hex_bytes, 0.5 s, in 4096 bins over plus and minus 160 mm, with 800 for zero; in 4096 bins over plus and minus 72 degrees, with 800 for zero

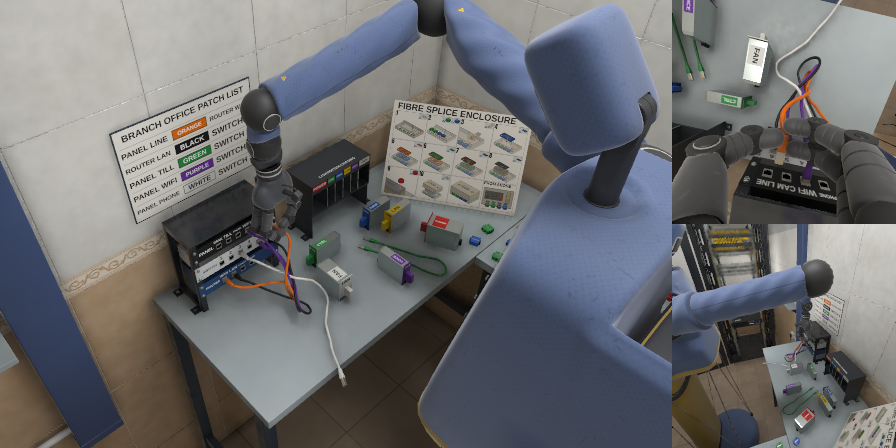R -133 996 1070, 8 100 -1, -61 4 -79, 0, tips 0 -11 157, 15 9 159, -15 13 160. Base. Camera 1205, 0 67 74, 100 -1 0

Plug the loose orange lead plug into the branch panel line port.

784780889811818865FFF800800800800800800800800800800800800
